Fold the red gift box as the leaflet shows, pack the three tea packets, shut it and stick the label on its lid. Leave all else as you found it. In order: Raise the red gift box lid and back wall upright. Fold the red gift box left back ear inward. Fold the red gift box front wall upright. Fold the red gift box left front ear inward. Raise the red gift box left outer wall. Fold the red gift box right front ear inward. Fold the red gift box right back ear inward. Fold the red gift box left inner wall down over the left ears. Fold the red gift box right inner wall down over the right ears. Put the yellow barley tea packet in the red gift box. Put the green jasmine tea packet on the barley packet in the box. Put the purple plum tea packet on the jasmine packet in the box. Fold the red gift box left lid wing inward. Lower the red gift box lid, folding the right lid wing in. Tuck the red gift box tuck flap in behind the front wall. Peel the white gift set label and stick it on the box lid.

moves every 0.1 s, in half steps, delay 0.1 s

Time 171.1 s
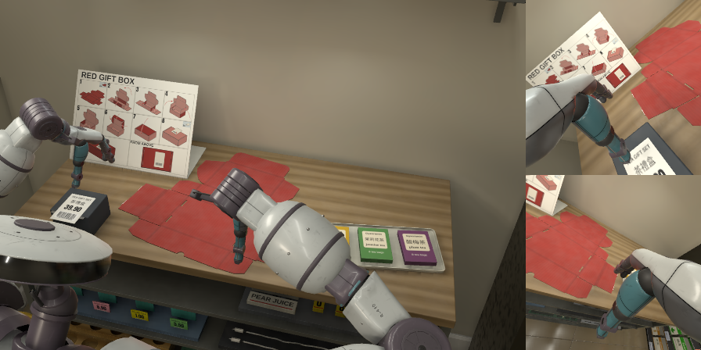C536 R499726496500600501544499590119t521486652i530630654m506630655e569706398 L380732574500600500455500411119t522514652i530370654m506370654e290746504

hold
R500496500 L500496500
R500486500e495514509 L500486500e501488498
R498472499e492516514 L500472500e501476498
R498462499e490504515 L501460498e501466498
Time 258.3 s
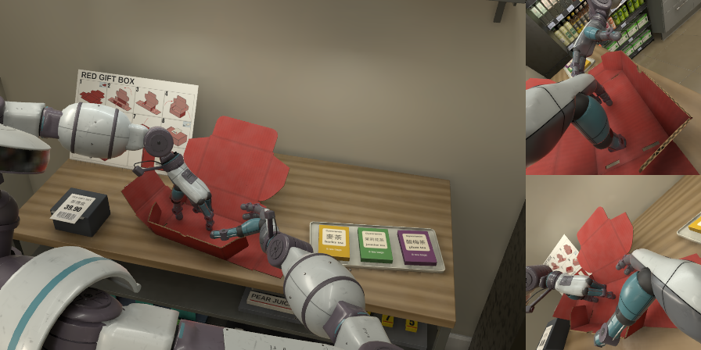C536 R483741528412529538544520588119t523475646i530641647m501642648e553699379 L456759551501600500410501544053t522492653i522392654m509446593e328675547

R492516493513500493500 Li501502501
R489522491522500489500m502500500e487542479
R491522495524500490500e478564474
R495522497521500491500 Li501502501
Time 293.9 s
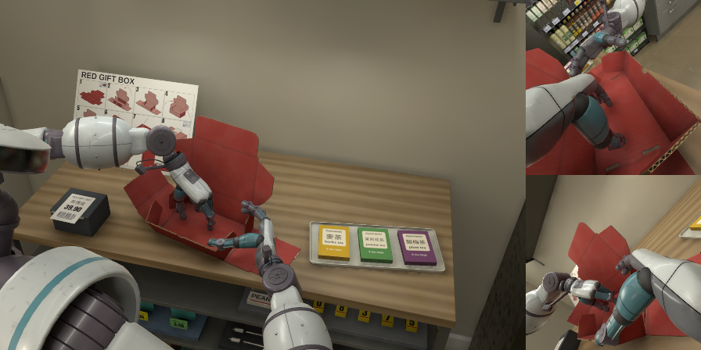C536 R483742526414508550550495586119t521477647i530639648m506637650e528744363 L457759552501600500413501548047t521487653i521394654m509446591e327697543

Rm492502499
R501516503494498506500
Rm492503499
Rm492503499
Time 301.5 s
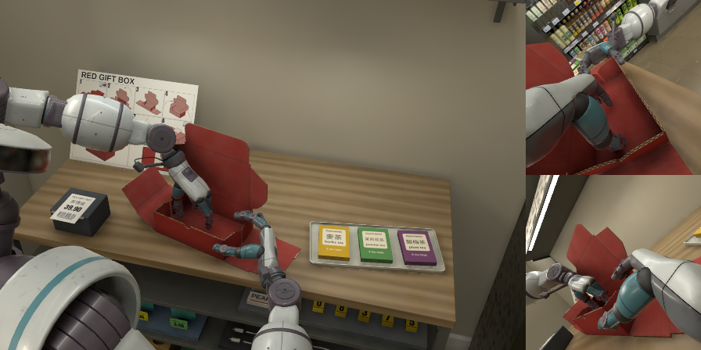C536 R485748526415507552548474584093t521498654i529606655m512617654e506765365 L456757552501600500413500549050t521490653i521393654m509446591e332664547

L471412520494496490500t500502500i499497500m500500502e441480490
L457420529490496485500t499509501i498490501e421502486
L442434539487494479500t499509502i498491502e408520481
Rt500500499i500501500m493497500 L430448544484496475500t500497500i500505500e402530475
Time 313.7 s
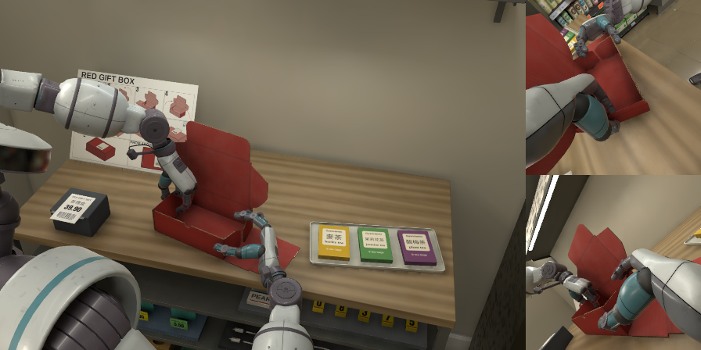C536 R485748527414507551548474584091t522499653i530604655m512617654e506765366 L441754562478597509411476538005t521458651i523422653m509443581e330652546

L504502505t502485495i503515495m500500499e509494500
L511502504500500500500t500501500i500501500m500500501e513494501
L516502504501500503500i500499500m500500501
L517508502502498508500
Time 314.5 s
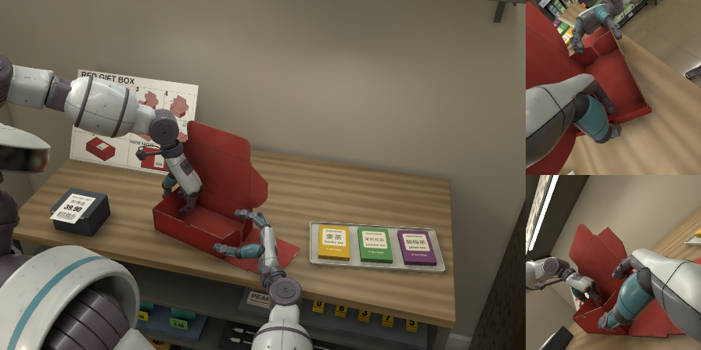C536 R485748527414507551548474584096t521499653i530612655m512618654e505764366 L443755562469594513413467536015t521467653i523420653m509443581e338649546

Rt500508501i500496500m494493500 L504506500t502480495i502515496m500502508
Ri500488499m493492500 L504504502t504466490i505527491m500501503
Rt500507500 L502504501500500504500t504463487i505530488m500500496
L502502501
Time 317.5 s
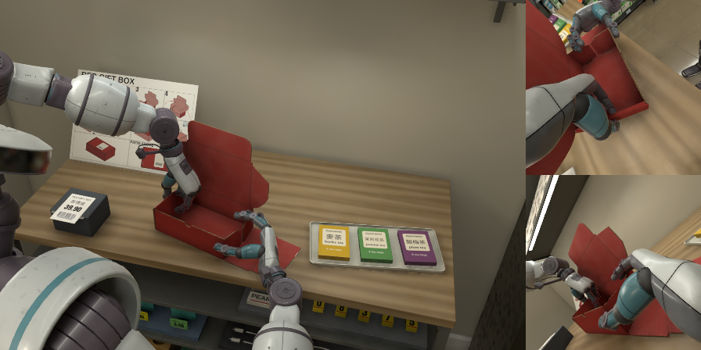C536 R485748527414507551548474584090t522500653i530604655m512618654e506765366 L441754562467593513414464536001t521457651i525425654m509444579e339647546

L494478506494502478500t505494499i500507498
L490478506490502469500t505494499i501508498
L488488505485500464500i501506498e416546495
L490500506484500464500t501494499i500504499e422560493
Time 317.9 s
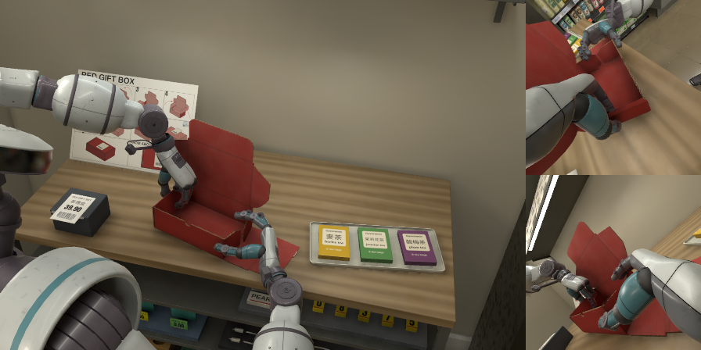C536 R485749527414507551548474584091t521500653i530604655m512618654e506765366 L441750563483598508410481539003t524458653i524426653m509444578e329651546

L492508507483500465500t499497500i500502500e430568491
Rt500501500 L492514507481500464500t499498499i500501500m500501501e433576488
R500518500 L493516505482498463500t499499499i499500500m500501502e435580485
L493520505484498464500t499499499i500499500m500501504e443584482
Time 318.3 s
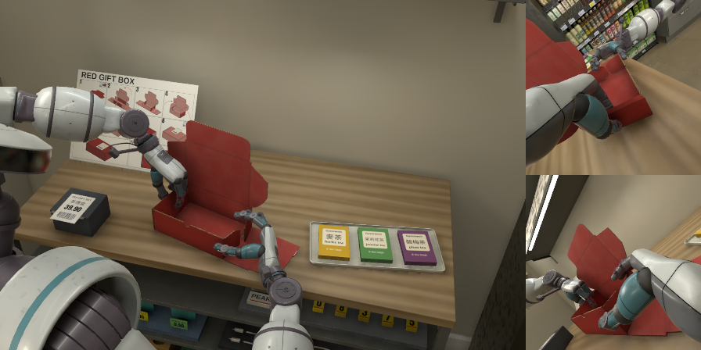C536 R485749527414507551548474584091t521500653i530604655m513619654e506765366 L440752563508600496409509540005t523460653i524425654m509444579e314664544

L493520505484500464500t499497500i500501500m500501506e452582480
L495524504488500473500t500492498i501506498
Rm495493501 L500526504493498484500t500485496i502511497m500501503
R504514502t500499500i500503500m495494501 L504528502t500483495i502513496m500502499
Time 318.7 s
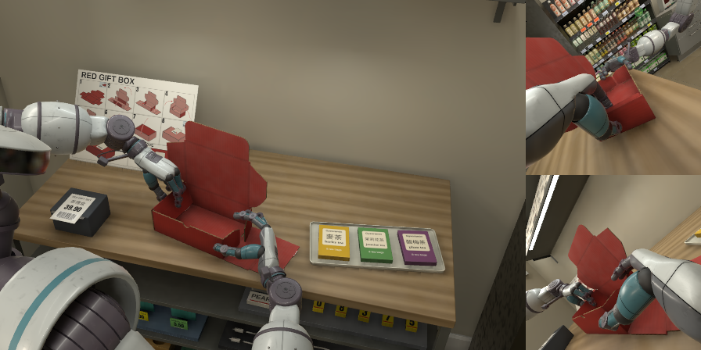C536 R484749526414507551548474584091t521500653i530604655m512620654e506765366 L439751563530595489413532538008t523462654i524424654m509443582e305678541

R502508501t500496500i500511501m495499501 L506526501495500497500m500501499
R500498500t500493500i500517500m495502501 L507524499
R498486499i500514499m495503500 L510522499i501506498m500501499
R499476497m495501500
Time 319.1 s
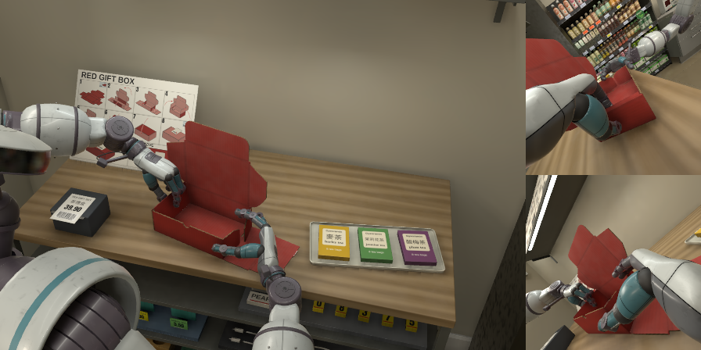C536 R484747526414507551548476584106t521494653i530619655m510623654e507764365 L440751563531594488414533538006t523462653i525430653m509442581e304680540

R503470495i500503500m496500500 L511522497t500484496m500502499
R517474489495498497500 L505522498m500502499
R534480480493498492500t500501500i500498500m500499500 L501526498
R550484475493496487500t500505500i500494500m501495500 L500536500496500495500
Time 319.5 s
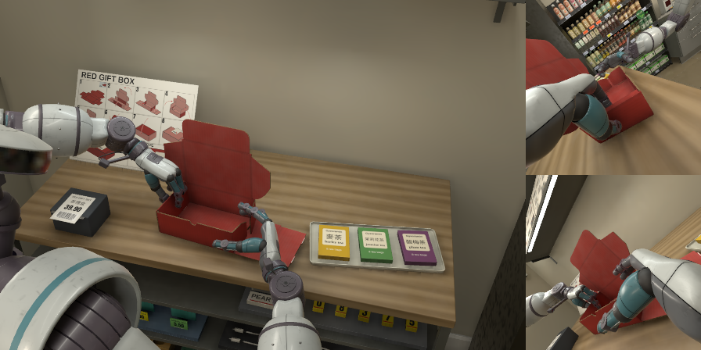C536 R486741523414509550547478585110t521493653i530624655m505623654e514758362 L441752563531594488414533538004t524460653i525430653m509442579e305680541

R555488475492492482500t500508500i500491500m501492500e555440483 L499546502495500493500
R551490482492486477500t500510500i500490500m500490500e557440497 L499548502494500494500
R545494493494480474500t500510500i500490500m500490500e547452514 L503548499
R542498498496476470500t500510500i500490500m500489500e538462526 Lm500502501
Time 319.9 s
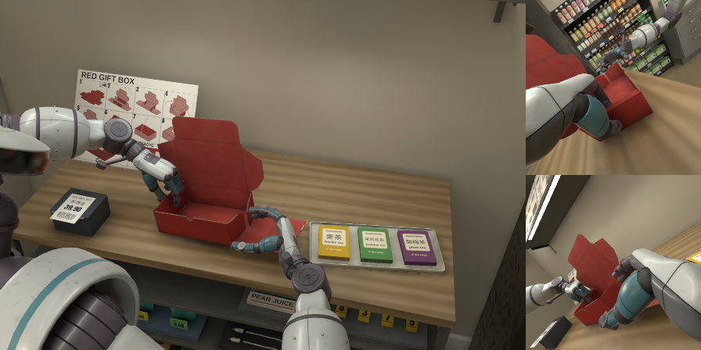C536 R496738517413524543537476590089t521503653i530612655m506614654e525746359 L440752564534593487415536538002t524459653i525432652m509442577e303683540

R541496500499476470500t500511500i500490500m500489500e535464531
R539496499500476470500t500510500i500489500m500489500e530466533
R538496498502476471500t500509500i500489500m500489500e527470533
R538496498503478470500t500509500i500489500m500489500e525472534
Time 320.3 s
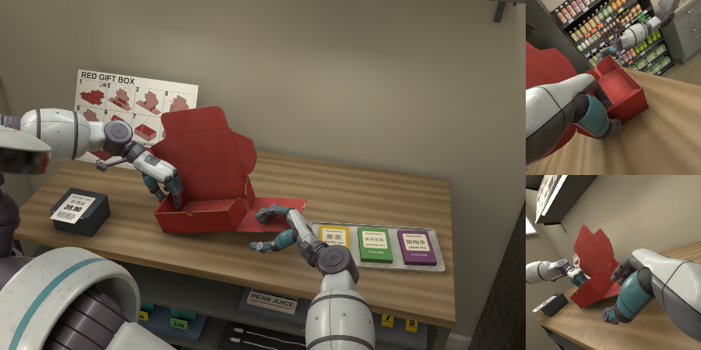C536 R504738516414544527515470594063t521515653i530598655m506600654e533739365 L440753564534593487415537537000t524456652i525431652m509443575e303683540

R535498499505478471500t500509500i500495500m500494500e520476534
R535496499507478472500t500508500i500495500m500495500 L506536497
R535500499508476470500t500503500m500496500
R533502498509476471500t500499500i500499500m500499500
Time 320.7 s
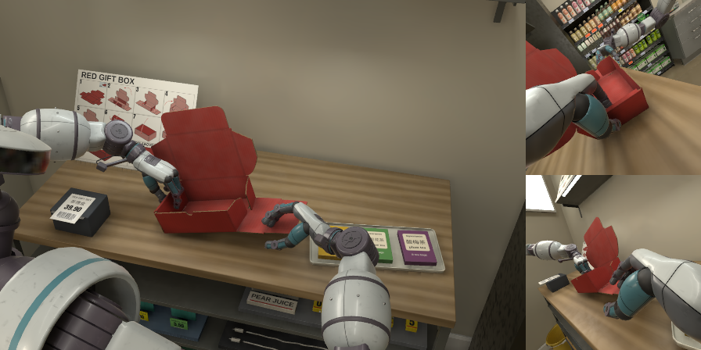C536 R512737514423561516492465593044t521526654i530590655m506591655e537734372 L440753564535593487415537537000t524456652i525431652m509443575e303684540

R532504500513478473500t500503499i500497499m500498499
R531508497515478474500t501509498i500494499m500497499
R531510497515478476500t501514498i500491499m500495499
R529512498517478477500t501511498i500493499m500495499
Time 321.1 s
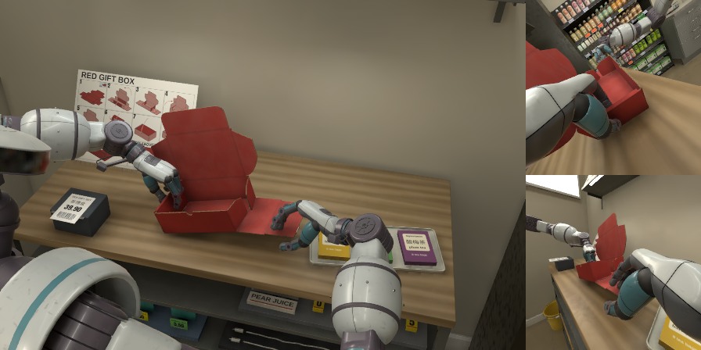C536 R518738512435575511469460586035t522531652i530584654m506589654e539731378 L440753564535593487415537537000t524456652i525431652m509443575e303683540

R529516498518478476500t499494502i500505501m500500501
R529520493520478477500t499490502i500508501
R531522490522478480500m499502501
R532528488523478483500m499501500
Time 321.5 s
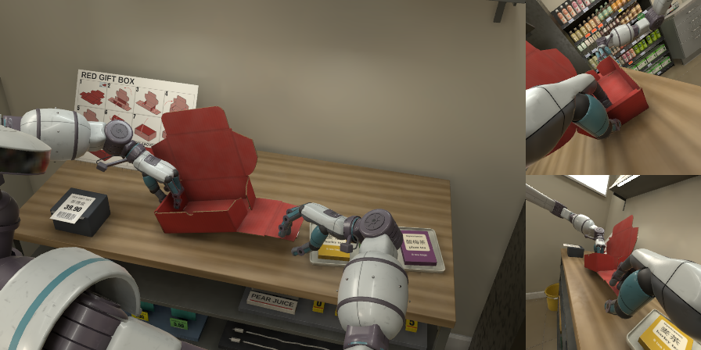C536 R524741510445583513451455575035t521531653i530586654m506588655e539731382 L440753564535593487415537537000t524456652i525431652m509443575e303683540

R534532489524478486500e498502504
R535536487526478487500
R537538486526478487500
R531536490521482491500
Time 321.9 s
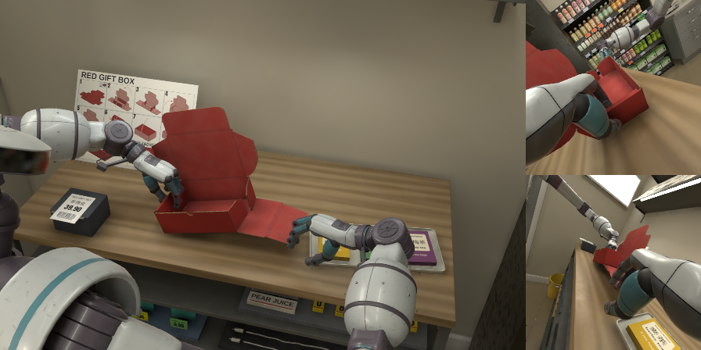C536 R531747507452585522434449555040t521528653i530588654m505589655e538732382 L440753564534593487415537538000t524456652i525431652m509443575e303683540

R522526494514488496500m500499500
R513518498505494498500
hold
hold
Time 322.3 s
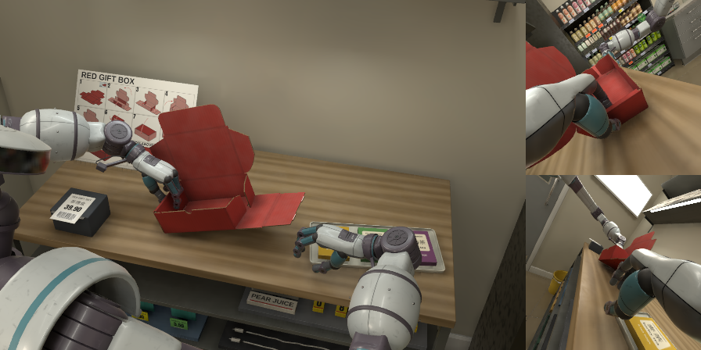C536 R536752505454584528427446542040t521528653i530588654m505588655e537734383 L440754564535593487415537537000t523456652i525431653m509443575e303684540

hold
hold
R504506505
R506508506
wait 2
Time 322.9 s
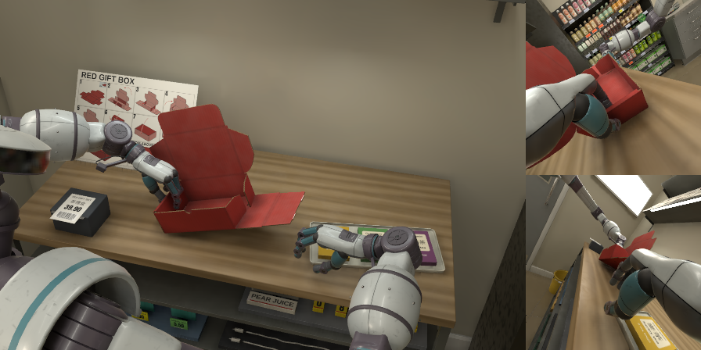C536 R536752505454584527427446542040t521528653i530588654m505588655e537734384 L440754564535593487415537537000t523456652i525431653m509443575e303684540

L506532497
L508526498t500483494i502512495m500501505
L507520499t501477491i503518492
R504504502 L506514501t501476491i503519492m500501504
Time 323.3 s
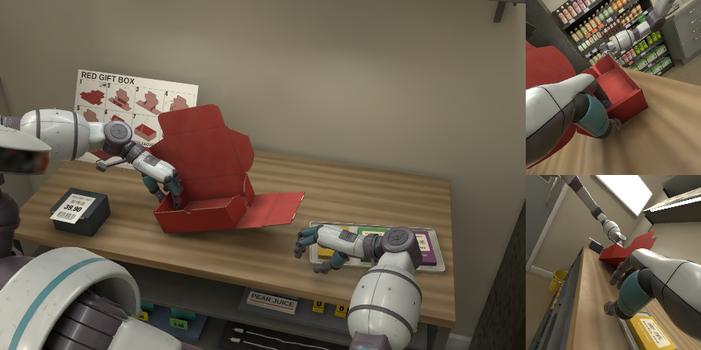C536 R536752505454584527427446542040t521528653i530588654m505588655e537734384 L440754564535593487415537537000t523455652i525431652m509443575e303684540

L504510505t501475491i503519492
L504506505496504500500i504520492
L502502505497506501500
L502502505497508501500i504521491
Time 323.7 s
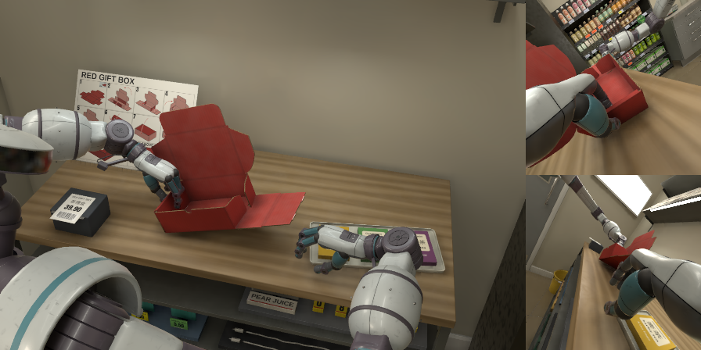C536 R537753505454584527427446543040t521528653i530588654m505588655e537734384 L440753564534593486416537538000t523454652i526430653m509444576e304684540

R499502502 L501504503497512501500
R496502503 L500504504497512501500
R494502503 L500504504497512501500
R494502503 L500504504498514499500
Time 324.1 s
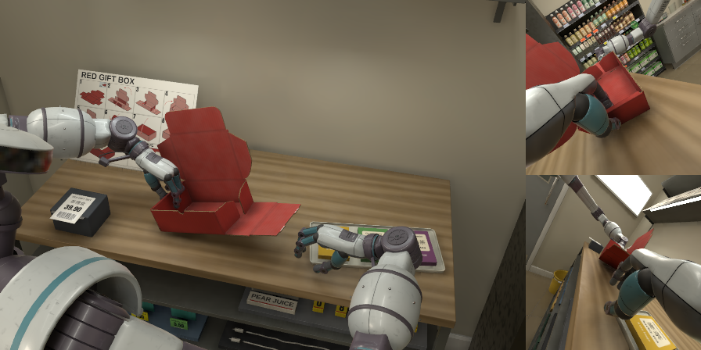C536 R536752505454584527427446543040t521528653i530588654m505588655e537734384 L440753565533593482418537544000t523454652i526431653m509444577e306685541

R493502505 L498504504500514500500e519518503
R493502505 L498504504499512502500
R494502503 L499502502499512502500
R495502502 L501502503
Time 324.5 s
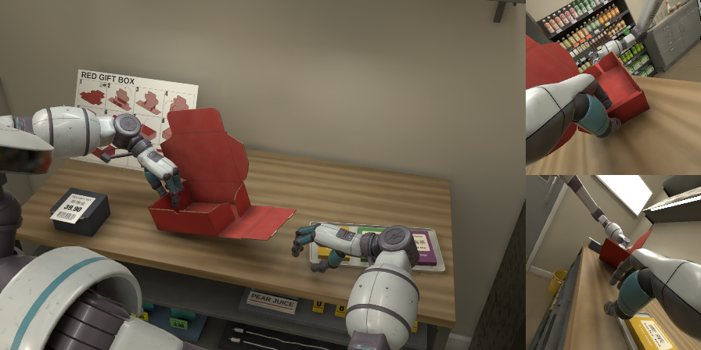C536 R534753506454584527427446543040t521528653i530588654m505588655e537734384 L439753566531593480423537552000t523454652i526431653m509444577e310688541

R495502502
hold
Lt502476490
hold
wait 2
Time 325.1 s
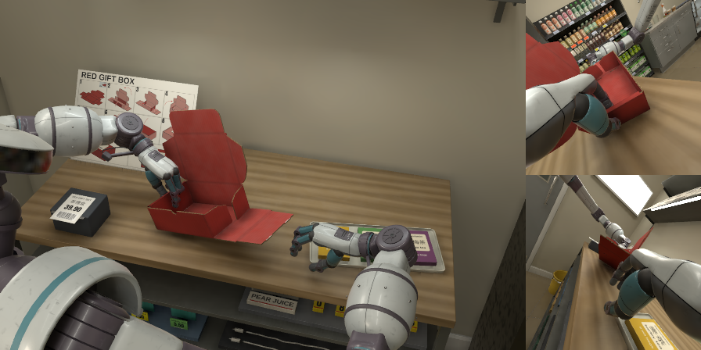C536 R534753507454584527427446543040t521528653i530588654m505588655e536735384 L439753566531593479424537554000t524454652i526431653m509444577e311688542

hold
R498500499
R496498498
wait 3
L502504501498498499500t502477491i502519492
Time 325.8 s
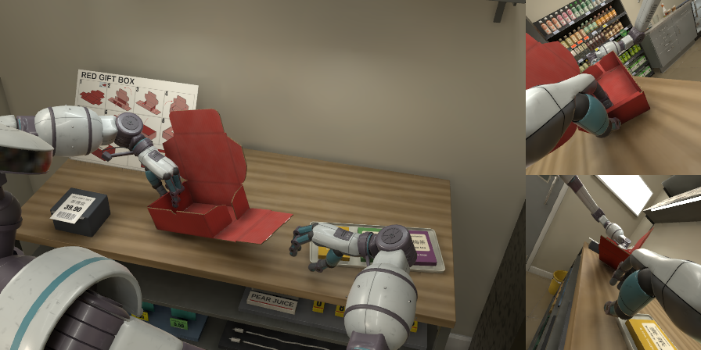C536 R533752506454584527427446543040t521528653i530588654m505588655e536735384 L439753566531593479424537554000t524454652i526431653m509444577e311688542

R498502504 L503504504498494499500t503478491i502518492
R490502515 L503504504500490500500t502479492i502517493
R477502529 L503504504500490500500
R470504534 L503504504500490500500t502480492i502516493
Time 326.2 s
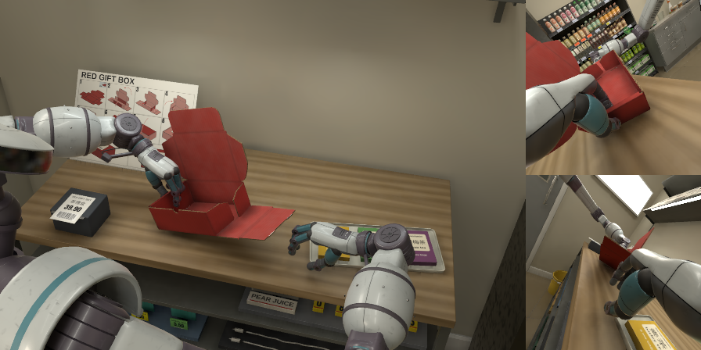C536 R532752507454584527427446543040t521528653i530588654m505588655e536735385 L440753566532593480422537550000t523454652i525431653m509444577e310688541

R466508532 L503502504498492499500
R466512525 L501502503498494499500i503516494
R470512518e494504506 Lt502485495i502512496m500500501
R481506510e499500502 Lt501495499i501504499
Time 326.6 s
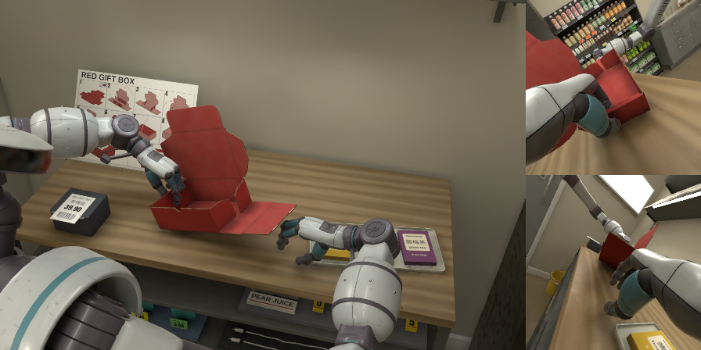C536 R524754514454584527427447543040t521528653i530588654m505588655e534738390 L440753567533593482419538545000t523455652i525431653m509444577e309688541

Lt500501500i499500500
Li500499500
hold
Lt500500499i500499500
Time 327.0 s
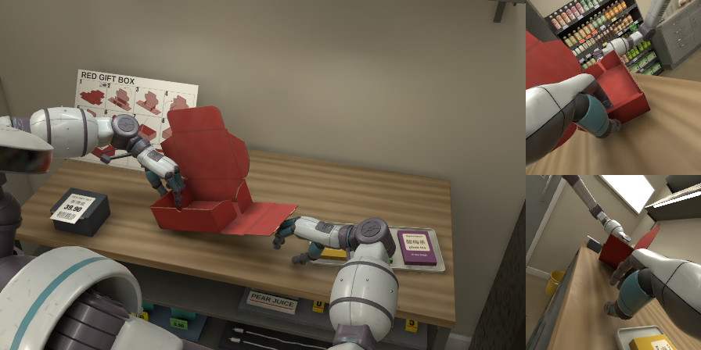C536 R523755515454584527427446543040t521528653i530588654m505588655e534738390 L440753567533593482419538545000t523457653i525429653m509444578e308688541

L500504500t500502500i499497500
Lt500509500i498491500m500500503
Lt499512500i498486500m500502509
Lt499508500i498490501m499502514
